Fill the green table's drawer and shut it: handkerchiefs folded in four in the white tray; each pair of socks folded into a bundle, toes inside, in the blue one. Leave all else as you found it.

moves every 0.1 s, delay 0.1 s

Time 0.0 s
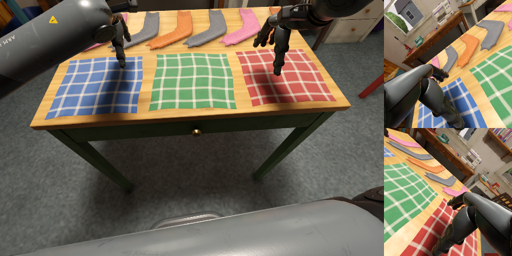C558 R551572358500600500484500599096t517487622i529606624m506607625r482607621e623548280 L453577370500600499516499401096t517513622i529394623m506393625r482393621e393556285 E491558

hold
E502490
E507468
E513445
E515435
E513448
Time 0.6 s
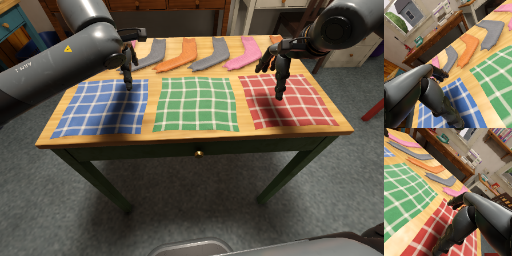C547 R556575353500600500488500599096t517487622i529606624m506607625r482607621e625551272 L458580369500600499512499401096t517513622i529394623m506393625r482393621e395559286 E493547

hold
hold
hold
hold
hold
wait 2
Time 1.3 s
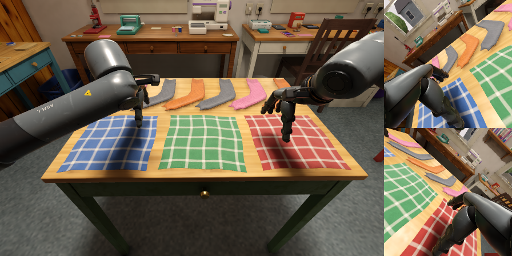C541 R559577350500600500491500600096t517487622i529606624m506607625r482607621e626553267 L462581368500600499509499400096t517513622i529394623m506393625r482393621e396560288 E495541

R500498500 L500498500
R500492500e500493500 L500493500e500493500
R500486500e500485500 L500485500e500485500
R500480500e500480500 L500479499e500480500
R500475499e500478501 L500475499e501478501
R500473500e500477501 L500474500e500476500
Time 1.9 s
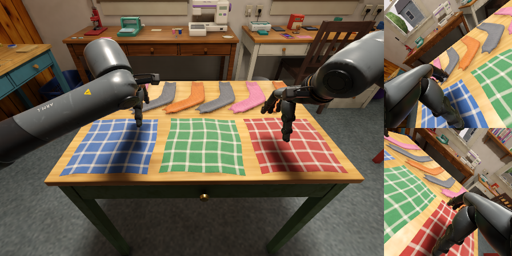C541 R559576350500600500491500600096t517487622i529606624m506607625r482607621e626551267 L462581368500600499509499400096t517513622i529394623m506393625r482393621e396559288 E495541

R500475500e500477500 L500475500e500476501
R500481500e500481500 L500481500e500481500
R500482500e500482500 L500482500e500482500
R500482500e500481500 L500482500e500482500
R500482500e500482500 L500482500e500483500
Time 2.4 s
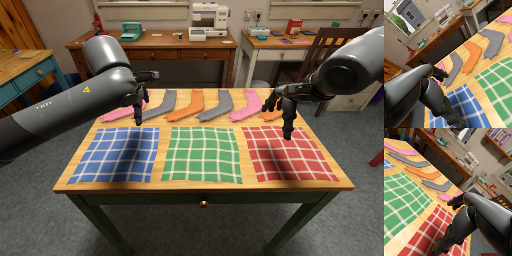C541 R559575350500600500491500600096t517487622i529606624m506607625r482607621e626551267 L462579368500600499509499400096t517513622i529394623m506393625r482393621e396558288 E495541

R499483500e500483500 L500483500e500483500
R500483500e500483500 L500483500e500483500
R500484500e500484499 L500484500e500483500
R500483499e500483500 L500483500e500483499
R500480499e500480500 L500480500e500480500
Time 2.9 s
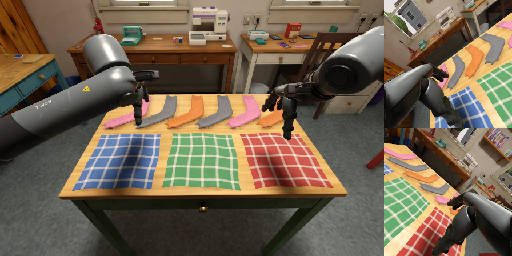C541 R559575350500600500491500600096t517487622i529606624m506607625r482607621e626551267 L462580368500600499509499400096t517513622i529394623m506393625r482393621e396559288 E495541

R500481500e500480500 L500480500e500480500
R500482500e500481500 L500482499e500481499
R500486500e500481499 L500486500e499482498
R500491500e500487499 L500491500e499487499
Le500496500
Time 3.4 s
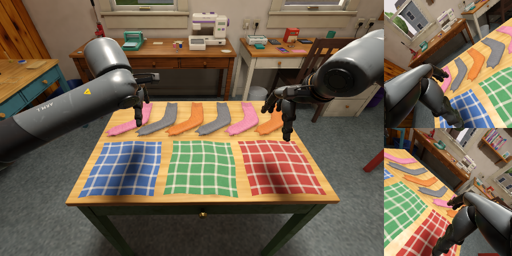C541 R559577350500600500491500600096t517487622i529606623m506607625r482607621e626553267 L462581368500600499509499400096t517513622i529394623m506393625r482393621e396560288 E495541

hold
hold
hold
Lm500512501r501507501
Lm500543489r503532498
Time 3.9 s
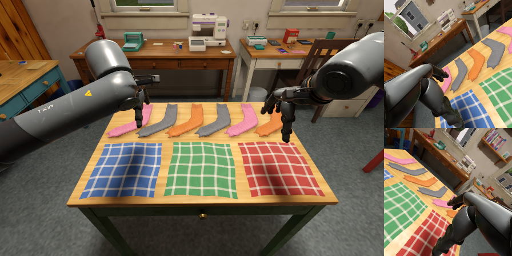C541 R559577350500600500491500600096t517487622i529606623m506607625r482607621e626553267 L462582368500600499509499400096t517513622i529394623m506393625r482393621e396561288 E495541

Li500501500m500559465r505561475
Lm500545456r504557450
Lm500521465r502532453
Lr500508473
Lm500502493r500501492
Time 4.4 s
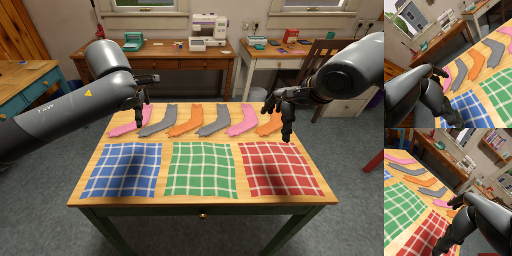C541 R559577350500600500491500600096t517487622i529606623m506607625r482607621e626553267 L462582368500600499509499400072t517513622i529395624m506455583r487460578e396561288 E495541

Lm500500496r500500495
Rm500499500 Lm500500497r500499496
Rm500488501r501494501
Rm500457489r503467498
Ri500499500m500442465r505439475
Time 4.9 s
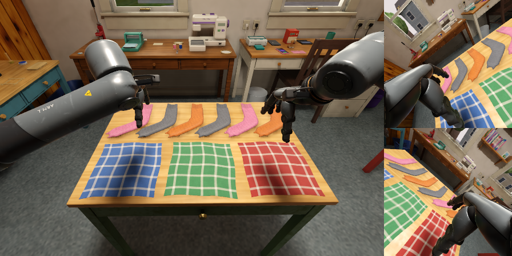C541 R559577350500600500491500600096t517487622i529606623m506599625r482603622e626553267 L462582368500600499509499400071t517513622i529395624m506456575r487460567e396560288 E495541

Rm500455456r504445454
Rm500479465r502469451
Rr500492472
Rm500498493r500498491
Rm500500496r500500495
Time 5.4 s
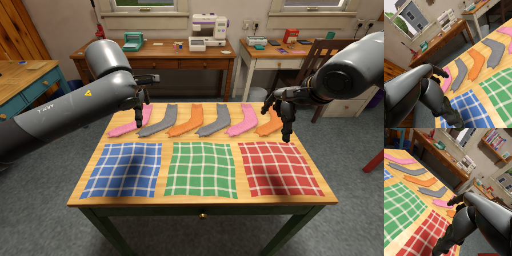C541 R559577350500600500491500600071t517487622i529605624m506544579r487540571e626553267 L462582368500600499509499400071t517513622i529395624m506456575r487460567e396560288 E495541

Rm500500497
R497500500500500502500
R492501499499501505500
R487503498498503509500e500500500
R481503498497504514500e500500500
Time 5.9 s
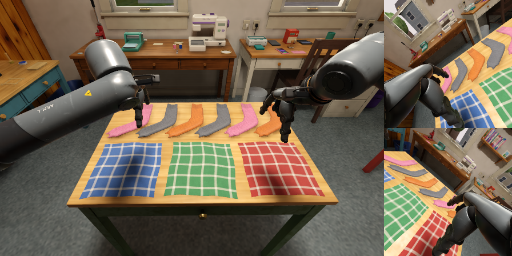C541 R557577349495600499492500600071t517487622i529605624m506544575r487541567e626554267 L462582368500600499509499400071t517513622i529395624m506456575r487460567e396560288 E495541

R475503497496505518500e500501500
R470502496494507522500e500504501
R466500495492509526500e499505502
R464498495489511529500e498506504
R462494495486513533500e499506502
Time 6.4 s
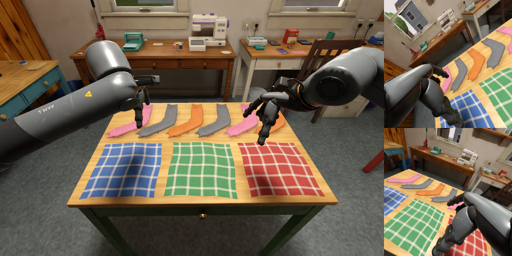C541 R542578347462592493501509600071t517487622i529605624m506544575r487540567e625555268 L462582368500600499509499400071t517513622i529395624m506456575r487460567e396561288 E495541

R461491496482515536500e500506501
R462488497478517539500e498506503
R466484500474520540500e499507502
R470481504470522542500e497508504
R476480510465523543500e499508502
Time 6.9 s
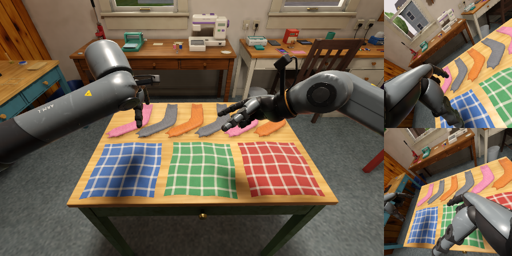C541 R521571345411544487511549586071t517487622i529605624m506544575r487540567e625558270 L462582368500600499509499400071t517513622i529395624m506456575r487460567e396560288 E495541

R484482515461524544500e498509502
R491486521457525544500e498508503
R498491527454526544500e498509503
R506493535452527546500e497508505
R515489544450528550500e495507508
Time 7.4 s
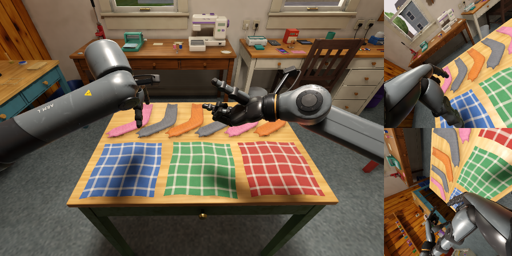C541 R513559358414465537471593521071t517487622i529605624m506544575r487540567e623562273 L462581368500600499509499400071t517513622i529395624m506456575r487460567e396561288 E495541

R522486551452528551500e494508511
R528489554454528551500
R530501552454527550500
R530514547454527548500
R527526538455526545500
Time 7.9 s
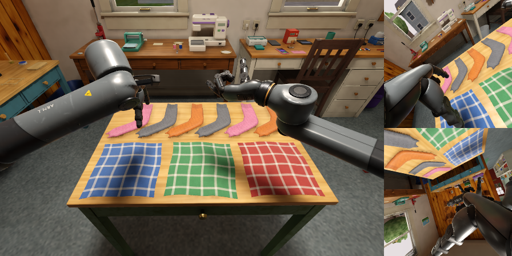C541 R527556385478474594409540489071t517487622i529605624m506544575r487541567e619565279 L462582368500600499509499400071t517513622i529395624m506456575r487460567e396560288 E495541

R523536530456526542500
R517543521458526539500
R512546513460525535500
R508547505462525532500e491501513
R504545498464524528500e491498513
